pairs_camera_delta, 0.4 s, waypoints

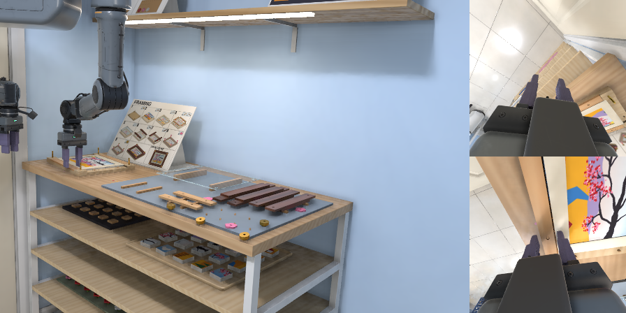R -623 28 1655, -7 98 18, 72 -8 69, 38. L -834 -28 1603, -6 98 18, 16 -17 97, 38. Base. Camera 402, 6 -98 -18

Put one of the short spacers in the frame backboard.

R: position x=+1 y=-16 z=-3 rotation rx=+0.0 ry=-0.1 rz=+0.0 | L: rotation rx=-0.1 ry=+0.0 rz=+0.0 | base forward=+0 left=+0 turn_left=+0.0
